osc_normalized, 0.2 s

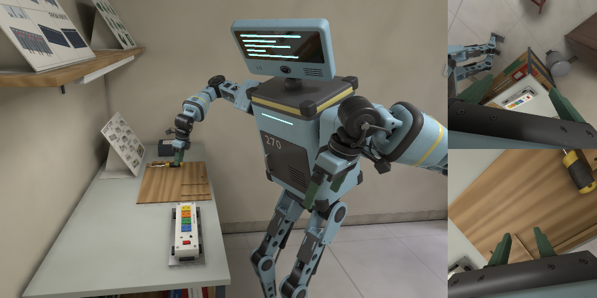R 332 -491 117, 15 -7 -99, -73 -68 -6, 44. L 341 401 363, 5 -25 -97, 98 18 0, 110. Base. Camera 881 819 715, -49 -79 -35, -85 52 2

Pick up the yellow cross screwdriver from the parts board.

[-0.119, -0.267, 0.009, -0.036, -0.005, 0.167, 0.20, 0.000, 0.000, 0.000, 0.000, 0.000, 0.000, -1.00, 0.000, 0.000, 0.000]
